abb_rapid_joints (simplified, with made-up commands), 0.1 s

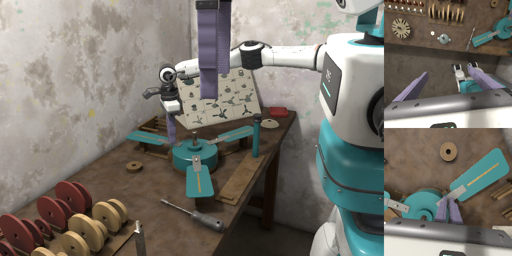R joints 87 28 -101 46 -83 79 167, 620 -303 90, 0 0 -100, 50 -87 0, 9. L joints -18 140 53 91 -40 107 -139, 363 251 493, 0 0 -100, 0 -100 0, 128. Torso joints 375. Base. Camera 289 736 626, 21 -89 -41, -97 -22 -3
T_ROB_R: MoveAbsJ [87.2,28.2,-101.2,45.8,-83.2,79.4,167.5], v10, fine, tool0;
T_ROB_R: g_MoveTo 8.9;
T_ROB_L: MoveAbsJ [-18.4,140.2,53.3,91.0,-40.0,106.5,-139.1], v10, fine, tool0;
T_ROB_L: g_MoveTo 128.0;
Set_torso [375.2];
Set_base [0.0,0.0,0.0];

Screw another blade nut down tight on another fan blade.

T_ROB_R: MoveAbsJ [87.2,28.2,-101.1,45.9,-83.1,79.4,167.7], v20, fine, tool0;
T_ROB_R: g_MoveTo 23.9;
Set_base [-0.1,0.0,0.0];
